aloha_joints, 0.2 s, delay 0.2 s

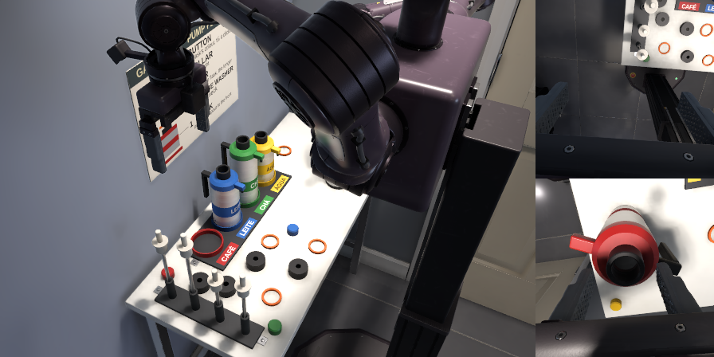R joints 81 101 -101 124 -72 -10 24, 282 -418 290, 0 0 -100, 100 -5 0, 62. L joints 10 141 21 124 -77 58 137, 332 292 636, 0 0 -100, 0 -100 0, 110. Torso joints 943. Base. Camera -79 767 1111, 35 -65 -67, -88 -47 0
[0.176, 2.461, 0.362, 2.168, -1.352, 1.014, 2.382, 1.00, 1.406, 1.763, -1.770, 2.164, -1.250, -0.172, 0.423, 0.56, 0.943, 0.000, 0.000, 0.000]

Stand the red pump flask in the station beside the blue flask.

[0.177, 2.461, 0.361, 2.169, -1.353, 1.014, 2.382, 1.00, 1.345, 1.719, -1.829, 2.111, -1.133, -0.211, 0.392, 0.56, 0.943, 0.000, 0.000, 0.000]
